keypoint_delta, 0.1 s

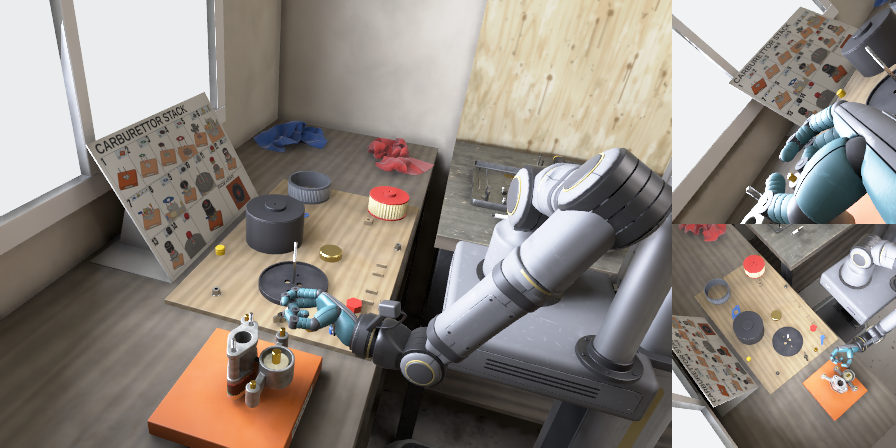R -39 462 552, -97 -7 -24, -25 8 97, 6, tips 14 26 91, 15 53 92, 5 36 62. Base. Camera 1430, 4 49 87, 100 -9 0

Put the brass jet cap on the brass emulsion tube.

R500499500501500496499501505t500499501i499501502m500501500 B500500500
